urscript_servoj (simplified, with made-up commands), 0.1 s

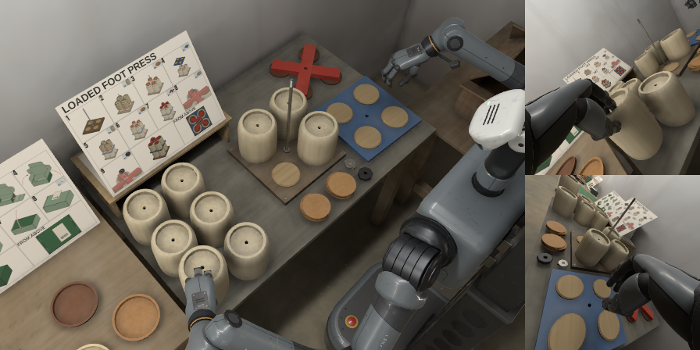R joints -12 68 22 123 101 -68 -32, 468 -340 202, 10 13 -99, 61 78 17, 22, tips 17 27 124, 25 67 125, 6 66 124, -13 41 66. L joints -15 38 53 110 97 -86 -48, 402 522 198, 38 -24 -89, -75 49 -45, 14, tips 16 -32 123, 25 -62 125, 6 -63 125, -13 -42 57. Torso joints 573. Base. Camera 0 740 1399, 37 -38 -84, -72 -70 0
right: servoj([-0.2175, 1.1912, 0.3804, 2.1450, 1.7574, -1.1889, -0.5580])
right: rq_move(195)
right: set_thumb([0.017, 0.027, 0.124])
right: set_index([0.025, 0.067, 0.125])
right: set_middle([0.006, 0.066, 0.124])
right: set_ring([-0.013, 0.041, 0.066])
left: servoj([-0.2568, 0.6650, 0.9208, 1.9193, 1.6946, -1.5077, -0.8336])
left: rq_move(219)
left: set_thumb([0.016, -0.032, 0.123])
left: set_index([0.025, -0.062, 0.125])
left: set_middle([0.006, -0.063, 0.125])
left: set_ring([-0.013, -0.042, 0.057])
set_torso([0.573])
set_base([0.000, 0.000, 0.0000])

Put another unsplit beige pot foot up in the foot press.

right: servoj([-0.2194, 1.1898, 0.3823, 2.1450, 1.7579, -1.1893, -0.5597])
right: rq_move(196)
right: set_thumb([0.016, 0.027, 0.124])
right: set_index([0.025, 0.066, 0.125])
right: set_ring([-0.013, 0.040, 0.066])
left: servoj([-0.2427, 0.7210, 0.9772, 1.9425, 1.7385, -1.5416, -0.7515])
left: rq_move(255)
left: set_thumb([0.019, -0.051, 0.117])
left: set_index([0.024, -0.052, 0.122])
left: set_middle([0.006, -0.054, 0.121])
left: set_ring([-0.013, -0.041, 0.057])
set_base([0.000, 0.000, -0.0002])
